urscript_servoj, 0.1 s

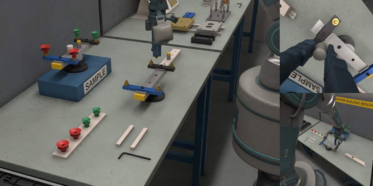R joints 12 27 114 -1 39 -36, 511 -103 152, 1 -1 -100, -42 91 -1, 24. Torso joints 244. Base. Camera 52 1275 744, 32 -82 -47, -93 -35 -1
servoj([0.2066, 0.4640, 1.9861, -0.0139, 0.6776, -0.6288])
rq_move(186)
set_torso([0.244])
set_base([0.000, 0.000, 0.0000])

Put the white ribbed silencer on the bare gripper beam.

servoj([0.0852, 0.4308, 2.0426, 0.0003, 0.6555, -0.6579])
rq_move(255)
set_base([0.000, 0.000, -0.0002])
